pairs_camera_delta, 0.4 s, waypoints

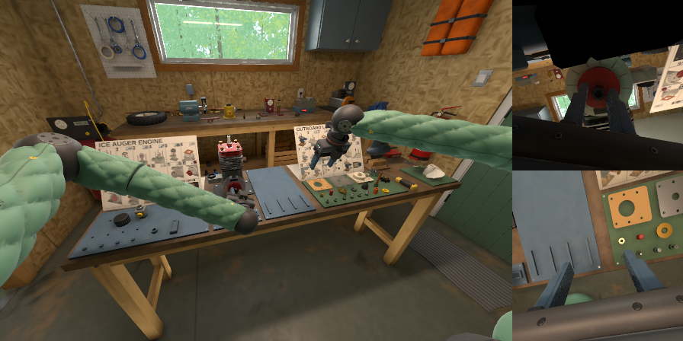R 262 -23 684, -9 64 76, 97 -13 22, 70. L -89 93 749, -25 -35 90, -89 -28 -36, 27. Base. Camera 518, 0 -86 -50

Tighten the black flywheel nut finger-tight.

R: position x=+0 y=+0 z=+0 | L: position x=-1 y=+0 z=+1 rotation rx=+13.8 ry=+18.8 rz=-47.2 | base forward=+0 left=+0 turn_left=+0.0
